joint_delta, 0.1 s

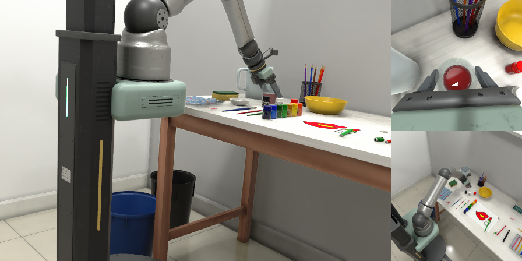R joints -14 56 -2 81 -61 22 -91, 760 81 781, 56 -24 -79, -39 -92 0, 85. Torso joints 468. Base. Camera -672 -929 974, 69 69 -21, 72 -69 8

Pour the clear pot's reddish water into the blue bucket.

R500500499500499499501500 B500500500
